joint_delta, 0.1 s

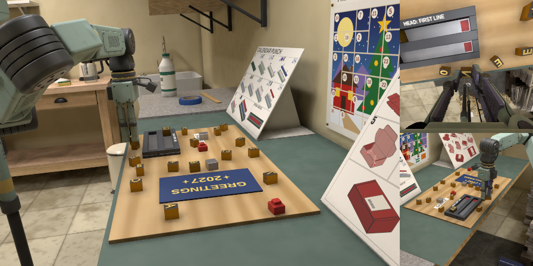R joints 64 109 -68 139 -61 89 88, 503 60 934, 0 0 -100, -16 -99 0, 25. Torso joints 618. Camera 584 -831 1177, 12 95 -28, 99 -14 -7

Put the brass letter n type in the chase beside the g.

R454488504464495529380496
